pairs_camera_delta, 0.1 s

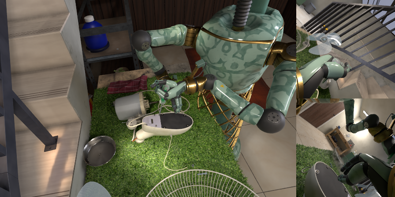R 125 50 786, 15 96 25, 36 19 -92, 10, tips 13 27 105, 18 50 105, 4 50 105. L 12 -51 602, -90 -38 20, 43 -81 40, 0, tips 30 -57 88, 15 -31 52, 4 -31 50. Camera 740, -10 -70 -71

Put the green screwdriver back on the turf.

R: position x=+0 y=+1 z=+0 rotation rx=+0.1 ry=+0.0 rz=+0.0 grip=-1 thumb thumb_x=+0 thumb_y=+1 thumb_z=+0 index index_x=+0 index_y=-1 index_z=+0 middle middle_x=+0 middle_y=+0 middle_z=+0 | L: position x=+0 y=+1 z=+0 rotation rx=+0.0 ry=-0.1 rz=-0.1 thumb thumb_x=-2 thumb_y=-4 thumb_z=-3 index index_x=+1 index_y=-3 index_z=-3 middle middle_x=+0 middle_y=-3 middle_z=-3
